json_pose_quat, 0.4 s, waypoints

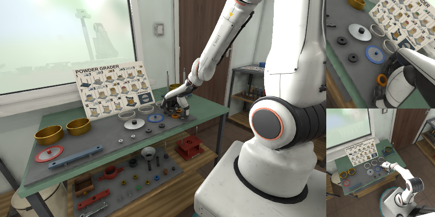R 497 -131 9, -1 0 -100, 99 17 -1, 28, tips 23 32 154, 23 101 156, 9 62 105, -14 57 94, -30 55 85. Base. Camera 56 403 392, 63 -64 -43, -73 -68 -6
{"arm": {"position": [0.497, -0.131, 0.009], "rotation": [0.001, -0.643, -0.766, 0.003], "gripper": 0.028, "thumb": [0.023, 0.032, 0.154], "index": [0.023, 0.101, 0.156], "middle": [0.009, 0.062, 0.105], "ring": [-0.014, 0.057, 0.094], "little": [-0.030, 0.055, 0.085]}, "base": [0.000, 0.000, 0.000]}

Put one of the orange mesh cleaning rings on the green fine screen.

{"arm": {"position": [0.497, -0.131, 0.011], "rotation": [0.001, -0.643, -0.766, 0.004], "gripper": 0.029, "index": [0.023, 0.101, 0.157], "middle": [0.009, 0.062, 0.106]}}
